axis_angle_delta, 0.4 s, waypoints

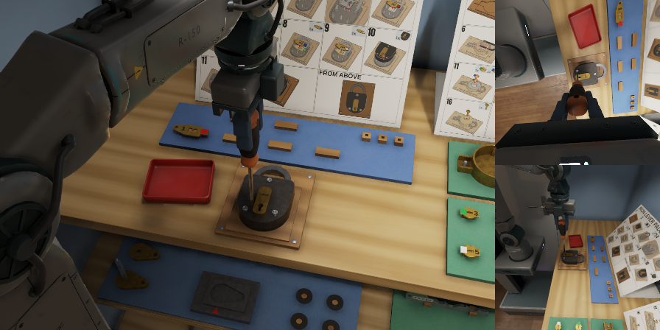R 390 -105 1078, 0 0 -100, 100 -10 0, 31. Camera -93 -257 1584, 63 21 -75, 25 -97 -6

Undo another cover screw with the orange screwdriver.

position: -0.3 1.2 0.0; rotation: 0.00 0.00 -1.00 51.3; gripper: 0.0
